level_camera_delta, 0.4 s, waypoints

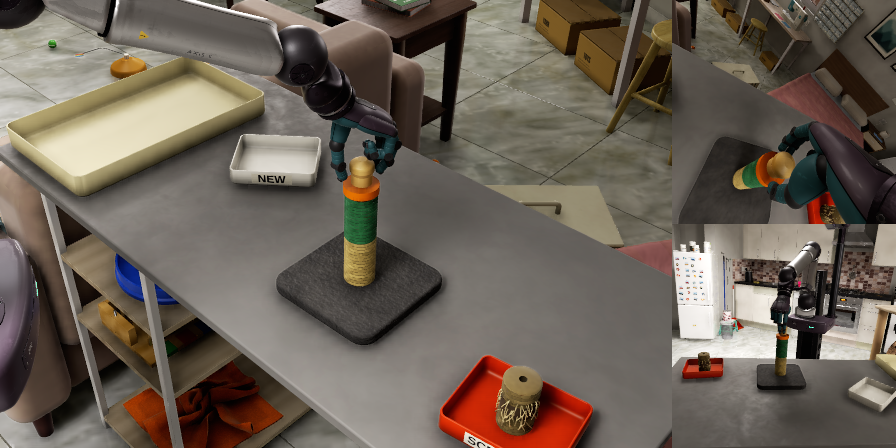R 38 650 1001, -3 100 -2, 87 3 50, 46, tips 15 16 124, 23 77 125, 7 77 125, -10 42 64, -22 39 59. Base. Camera 889, 0 60 80, 100 0 0

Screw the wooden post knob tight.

R501495501503383499501t500500500i500500500m500500500r500499501l500500500 B500501500
